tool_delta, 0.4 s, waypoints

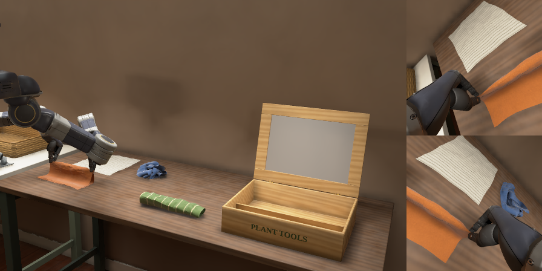R -492 649 1835, -15 95 -28, 43 32 84, 0, tips 14 38 125, 17 50 125, 6 45 63, -10 43 56, -22 42 51. L -718 649 1953, -15 95 -29, -43 -32 -84, 0, tips 15 -38 125, 16 -53 126, 6 -45 63, -10 -42 56, -22 -42 51. Base. Camera 1538, 1 25 97, 100 -2 0

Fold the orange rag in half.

R500531512510500501500t503520493i504481492m500500500r500500500l501499501 L500469511490500500500t502478491i504520491m500500500r500500500l500500500 B500500500
